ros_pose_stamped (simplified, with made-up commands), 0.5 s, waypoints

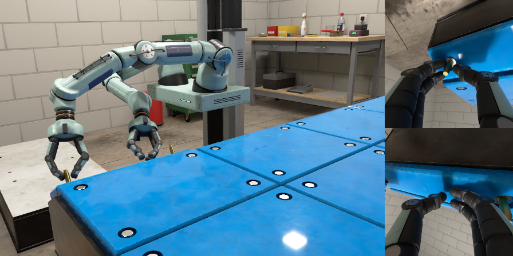R 573 416 37, 36 75 -56, -93 29 -22, 6, tips 0 -16 177, 15 11 175, -15 14 178. L 860 419 49, 22 49 -84, -94 33 -6, 17, tips 0 20 177, 15 -19 178, -15 -19 178. Camera 1140 1493 483, -56 -78 -28, -80 59 -3
right_pose: {position: {x: 0.5730, y: 0.4155, z: 0.0369}, orientation: {x: -0.565, y: 0.678, z: 0.196, w: 0.428}}
right_gripper: {position: 0.0062}
right_thumb: {thumb_x: 0.0000, thumb_y: -0.0163, thumb_z: 0.1766}
right_index: {index_x: 0.0152, index_y: 0.0109, index_z: 0.1750}
right_middle: {middle_x: -0.0152, middle_y: 0.0140, middle_z: 0.1777}
left_pose: {position: {x: 0.8602, y: 0.4186, z: 0.0486}, orientation: {x: -0.561, y: 0.779, z: 0.140, w: 0.243}}
left_gripper: {position: 0.0165}
left_thumb: {thumb_x: 0.0000, thumb_y: 0.0202, thumb_z: 0.1767}
left_index: {index_x: 0.0152, index_y: -0.0187, index_z: 0.1783}
left_middle: {middle_x: -0.0152, middle_y: -0.0190, middle_z: 0.1781}

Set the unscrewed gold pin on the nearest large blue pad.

right_pose: {position: {x: 0.5697, y: 0.4222, z: 0.0237}, orientation: {x: -0.567, y: 0.675, z: 0.202, w: 0.426}}
right_gripper: {position: 0.0277}
right_thumb: {thumb_x: 0.0000, thumb_y: -0.0164, thumb_z: 0.1762}
right_index: {index_x: 0.0152, index_y: 0.0534, index_z: 0.1850}
right_middle: {middle_x: -0.0152, middle_y: 0.0141, middle_z: 0.1782}
left_pose: {position: {x: 0.8628, y: 0.4206, z: 0.0481}, orientation: {x: -0.199, y: 0.939, z: 0.226, w: 0.167}}
left_gripper: {position: 0.0169}
left_thumb: {thumb_x: 0.0000, thumb_y: 0.0201, thumb_z: 0.1767}
left_index: {index_x: 0.0152, index_y: -0.0186, index_z: 0.1783}
left_middle: {middle_x: -0.0152, middle_y: -0.0195, middle_z: 0.1779}
